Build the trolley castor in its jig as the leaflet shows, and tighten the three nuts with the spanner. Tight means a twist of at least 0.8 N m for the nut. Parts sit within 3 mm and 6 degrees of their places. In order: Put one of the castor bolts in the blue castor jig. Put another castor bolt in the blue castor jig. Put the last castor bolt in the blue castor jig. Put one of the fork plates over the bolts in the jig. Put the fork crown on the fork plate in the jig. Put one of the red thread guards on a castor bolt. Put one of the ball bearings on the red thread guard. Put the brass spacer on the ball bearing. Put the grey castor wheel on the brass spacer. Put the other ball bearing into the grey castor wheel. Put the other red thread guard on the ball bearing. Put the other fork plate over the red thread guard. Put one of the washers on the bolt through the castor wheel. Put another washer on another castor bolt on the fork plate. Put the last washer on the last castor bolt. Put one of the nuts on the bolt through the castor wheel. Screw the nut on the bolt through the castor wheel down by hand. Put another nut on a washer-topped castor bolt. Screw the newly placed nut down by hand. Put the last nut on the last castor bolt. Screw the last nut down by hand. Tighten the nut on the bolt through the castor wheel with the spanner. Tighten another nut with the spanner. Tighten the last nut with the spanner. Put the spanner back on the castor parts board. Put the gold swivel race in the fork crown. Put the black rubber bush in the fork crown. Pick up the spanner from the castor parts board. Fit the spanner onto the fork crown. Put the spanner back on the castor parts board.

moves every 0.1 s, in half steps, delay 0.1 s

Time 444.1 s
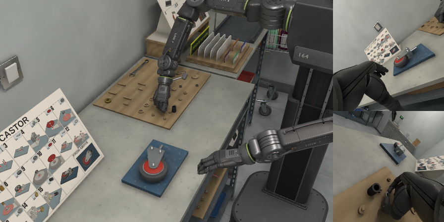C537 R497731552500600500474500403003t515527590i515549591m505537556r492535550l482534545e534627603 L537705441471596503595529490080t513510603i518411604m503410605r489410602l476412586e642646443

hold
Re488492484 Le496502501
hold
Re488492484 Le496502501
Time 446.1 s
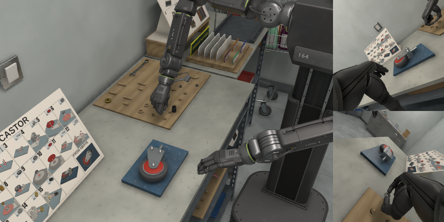C537 R495718531499600500452500412003t515527590i515549591m505537556r492535550l482534545e529617596 L537705441471596503595529490080t513510603i518411604m503410605r489410602l476412586e642645443

R490480386500532500500
R493478386500532500500
R492476385499532501500
R489478382499532501500
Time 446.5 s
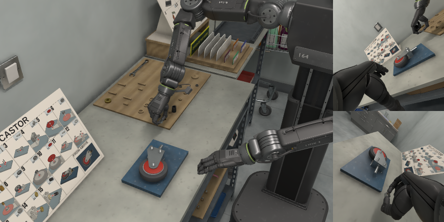C537 R493715511500600501436501423003t515527590i515549591m505537556r492535550l482534545e527631592 L537705441471596503595529490080t513510603i518411604m503410605r489410602l476412586e642645443

R489480379499532501500
R489482379499532501500
R490482380500532503500
R490484389500530503500
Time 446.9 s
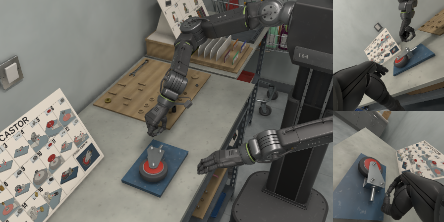C537 R490712490501600500422501438003t515527590i515549591m505537556r492535550l482534545e527652579 L537705441471596503595529490080t513510603i518411604m503410605r489410602l476412586e642645443

R491486399500528503500
R493488407500524503500
R495492416500522503500
R497502428498518504500
